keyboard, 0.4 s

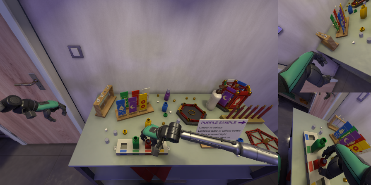R 52 611 294, 1 100 0, -75 0 66, 36, tips 15 21 124, 24 72 126, 6 72 126, -10 41 65, -21 39 60. L -459 523 397, 0 100 1, -50 1 -86, 39, tips 15 -20 124, 24 -74 126, 6 -73 125, -10 -40 66, -21 -39 60. Base. Head 0 40. Camera 1492, 0 65 76, 100 0 0

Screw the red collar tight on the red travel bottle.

R> a1 s3 x14 thumb 0 7 0 index 0 -9 0 middle 0 -9 0 L> x1
